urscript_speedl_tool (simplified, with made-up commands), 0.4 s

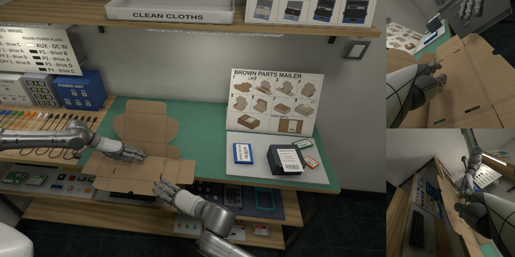R -54 810 421, -18 88 44, -82 -38 43, 40, tips 30 104 101, 29 155 105, 5 166 110, -19 156 106. L -322 812 612, 5 100 1, -99 5 -10, 40, tips 30 -104 101, 29 -155 104, 5 -165 110, -19 -154 109. Base. Camera 1661, 0 70 72, 100 0 0

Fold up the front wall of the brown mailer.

right: speedl(in_tool([0.000, 0.000, 0.001, 0.00, 0.00, 0.01]), a=5)
right: rq_move(157)
right: set_thumb([0.000, 0.000, 0.000])
right: set_index([0.000, 0.000, 0.000])
right: set_middle([0.000, 0.000, 0.000])
right: set_ring([0.000, 0.000, 0.000])
left: speedl(in_tool([-0.035, 0.036, -0.004, 0.00, 0.02, 0.40]), a=5)
left: rq_move(157)
left: set_thumb([0.000, 0.000, 0.000])
left: set_index([0.000, 0.000, 0.000])
left: set_middle([0.000, 0.000, 0.000])
left: set_ring([0.000, 0.000, 0.000])
set_base([0.000, 0.000, 0.000])
